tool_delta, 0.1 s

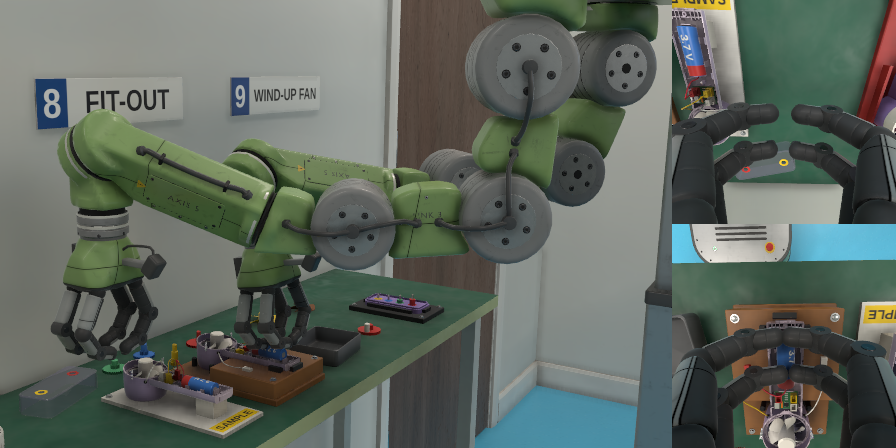R -74 397 1131, 16 98 -10, -51 0 -86, 0, tips 18 -7 131, 18 6 131, -18 12 131, -18 -5 130. L -273 353 972, 0 100 0, -52 0 -85, 9, tips 18 13 131, 18 -12 131, -18 -13 131, -18 13 130. Base. Camera 1255, 0 19 98, 100 -2 0

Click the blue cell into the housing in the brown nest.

R499500510500500500500t500501498i500495497m500495498r500501500 L500500500500500500501t500501501i500500499m500500500r500500501 B500500500
